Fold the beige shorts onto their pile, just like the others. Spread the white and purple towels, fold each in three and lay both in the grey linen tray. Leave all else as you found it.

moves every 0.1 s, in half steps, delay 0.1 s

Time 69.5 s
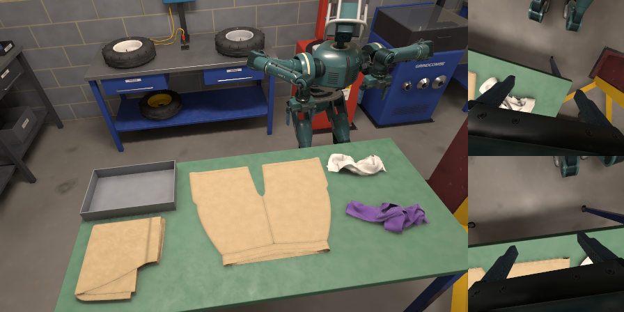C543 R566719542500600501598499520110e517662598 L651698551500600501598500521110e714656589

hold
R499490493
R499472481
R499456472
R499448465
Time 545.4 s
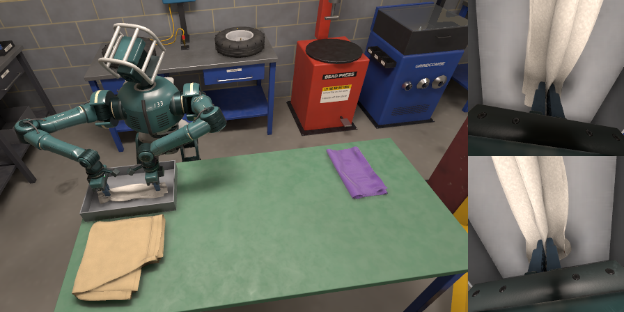C543 R343747462500600500512500401004e276676491 L399747468500600500488500599005e468666484

R500498500 L501494498
R500490500 L501486498501498498500
R501482498 L502480496
R500478496e501484503 L502476496
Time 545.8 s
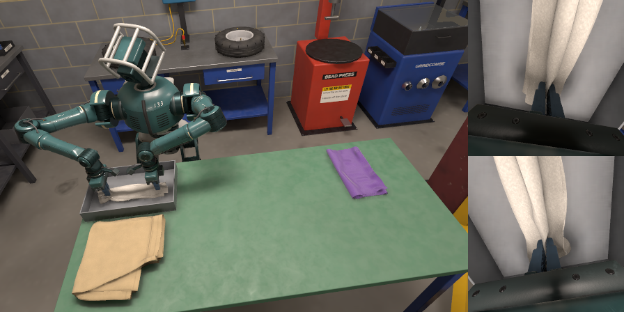C543 R343745462500600501512501401004e276676491 L399745467500600500487500599005e468666484

R500476496498500499500 L503474495
R501476494 L502474492
R501476489 L501476489
R502476488 L502478488
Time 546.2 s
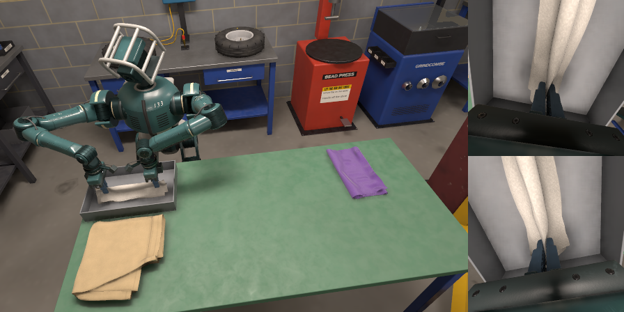C543 R343740461500600500512500401004e276674492 L400739466500600500487500599005e469663485

R502478483 L502478483
R503480479 L503480481
R503484479 L503484479e496490503
R503486479 L503486479
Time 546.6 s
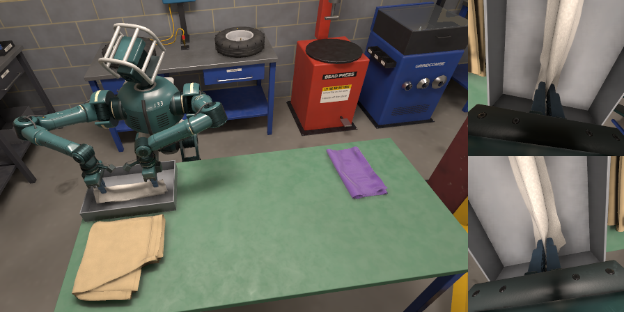C543 R344735457500600500512500401004e277672491 L400735462500600500487500599005e469662486

R501488478500500500500 L502488480
R502490480 L502492485
R501498489 L501498489
R500506496 L500506496
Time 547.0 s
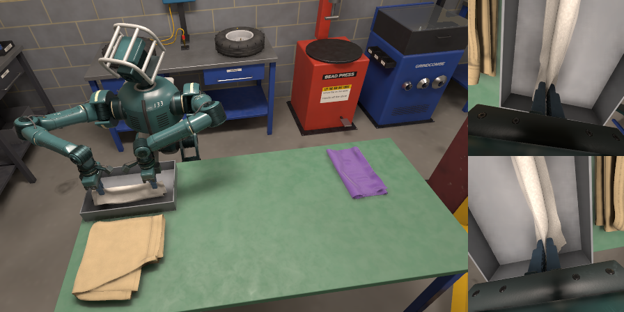C543 R345733453500600500512500401004e279671489 L401733458500600500487500599005e468661486

R501510498 L501510498
R501512498 L501510498
R500512500 L500512500
R498512499 L500512500
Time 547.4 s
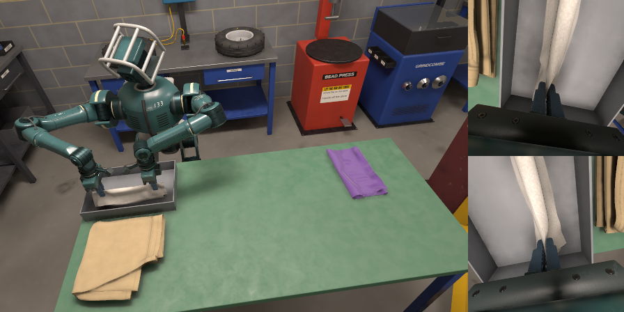C543 R345735452500600500512500401004e279672489 L401735458500600500487500599005e468662485

R500512500 L500512500
R500512500 L500514500
R500514504 L500514504
R498514508 L500512509
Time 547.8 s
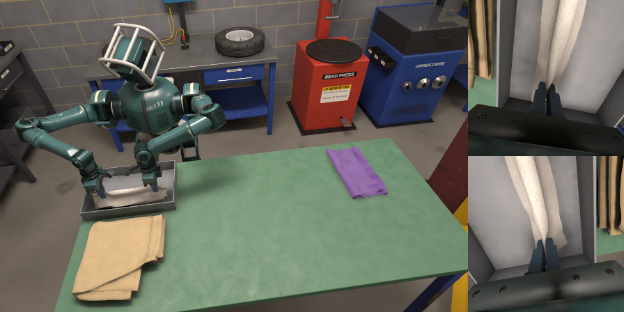C543 R345738452500600500512500401004e279673489 L401738458500600500487500599005e468663485

R499512511 L499512511
R499512511 L499512511
R499512511 L499512511
R499512511 L499512511
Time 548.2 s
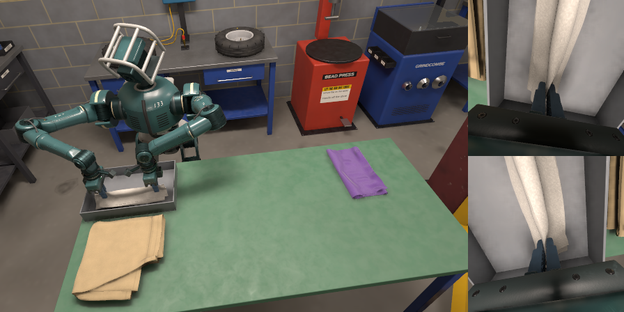C543 R344741455500600500512500401004e279674489 L401740460500600500487500599005e468664485

R499512511 L499512511
R499510511 L500510509
R498510508 L500510509
R498508508 L499510511
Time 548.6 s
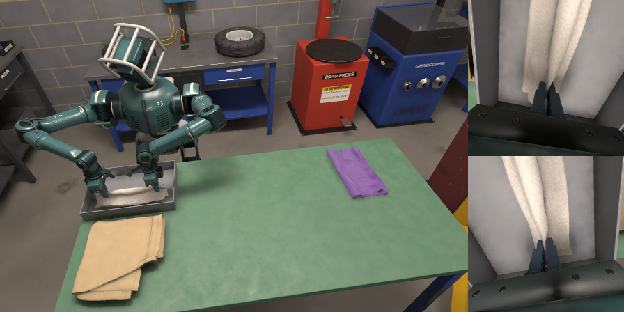C543 R344743457500600500512500401004e278675489 L400742462500600500487500599005e468665484

R500508509e499496502 L499508511
R500508509 L500506509
R498506508 L501506507
R499506506 L499506506
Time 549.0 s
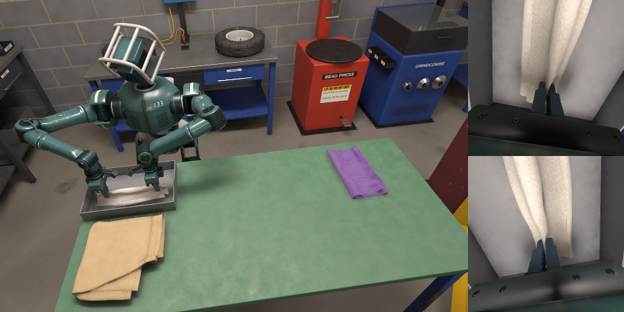C543 R344745459500600500512500401004e277675490 L400744464500600500487500599005e468665484

hold
R499502502
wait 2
R500498500 L500496500
R498494499 L501492498
